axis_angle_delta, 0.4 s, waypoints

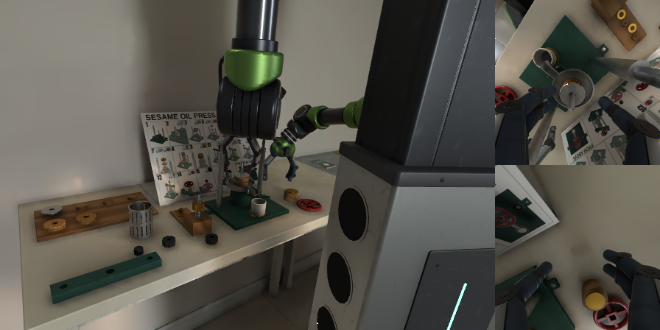R 559 8 877, 14 2 -99, 10 -100 0, 76, tips 0 -47 146, 12 46 147, -12 46 147. L 436 175 964, 0 0 -100, 42 91 0, 62, tips 0 40 146, 12 -39 147, -12 -39 147. Base. Camera -403 313 1242, 93 -18 -31, -17 -98 8

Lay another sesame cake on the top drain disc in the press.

right position: 0.0 0.0 0.0; gripper: 7.6; thumb: 0.0 0.0 0.0; index: 0.0 0.1 0.0; middle: 0.0 0.1 0.0
left position: -5.8 10.1 5.3; rotation: -0.19 0.94 0.28 6.9; gripper: 7.0; thumb: 0.0 0.4 0.0; index: 0.0 -0.4 0.0; middle: 0.0 -0.4 0.0
base: 0.0 0.0 0.0
